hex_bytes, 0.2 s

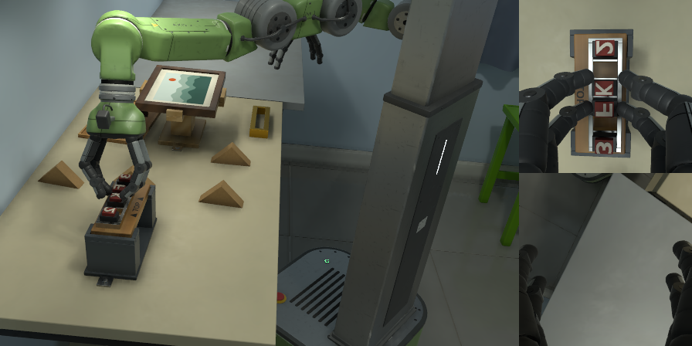R 158 575 1615, 0 100 0, -88 1 -48, 126, tips 18 -74 147, 18 74 147, -18 74 147, -18 -74 147. L -199 546 815, 3 92 -40, -100 6 6, 23, tips 18 20 147, 18 -19 147, -18 -20 147, -18 19 147. Base. Camera 672, 4 52 86, 100 -9 0

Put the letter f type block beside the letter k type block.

800800800800800800000800800800800800800800800800800800800800800800800800800C268008507F88007B77FD8007BB80E80084A809800800800
